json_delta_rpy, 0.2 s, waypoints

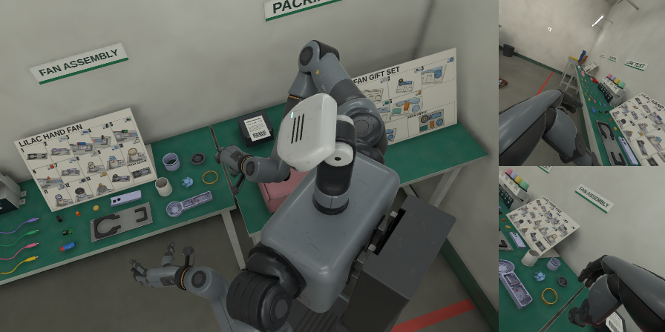R 501 -124 935, 36 -8 -93, 91 -17 37, 50, tips 16 16 124, 27 82 125, 6 83 125, -13 41 67. L 465 253 952, 83 -34 -44, -39 -92 -1, 96, tips 17 13 122, 29 -106 123, 6 -107 125, -18 -107 121. Base. Camera -116 352 2004, 42 -40 -81, -78 -62 -10

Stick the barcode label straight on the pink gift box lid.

{"right": {"position": {"x": -2.1, "y": -50.1, "z": -2.7}, "rotation": {"roll": -0.6, "pitch": -3.6, "yaw": -6.0}, "grip": 0.38, "thumb": {"thumb_x": 0.0, "thumb_y": 2.0, "thumb_z": 0.0}, "index": {"index_x": -1.0, "index_y": -11.0, "index_z": 0.0}, "middle": {"middle_x": 0.0, "middle_y": -12.0, "middle_z": 0.0}, "ring": {"ring_x": 0.4, "ring_y": -0.2, "ring_z": 0.7}}, "left": {"position": {"x": 0.0, "y": -0.3, "z": 0.3}, "thumb": {"thumb_x": 0.2, "thumb_y": 0.0, "thumb_z": 0.1}, "index": {"index_x": 0.0, "index_y": 0.6, "index_z": 0.1}, "middle": {"middle_x": 0.0, "middle_y": -0.2, "middle_z": 0.0}, "ring": {"ring_x": 0.0, "ring_y": 0.7, "ring_z": 0.1}}}
